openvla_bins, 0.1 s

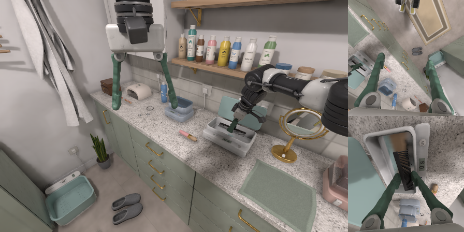R 324 63 790, -6 65 76, -64 55 -53, 32. L -69 -32 346, 0 83 55, -100 3 -4, 124. Camera 602, 0 -83 -55

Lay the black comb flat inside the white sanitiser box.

135 134 137 127 128 130 41 128 128 128 128 128 128 255
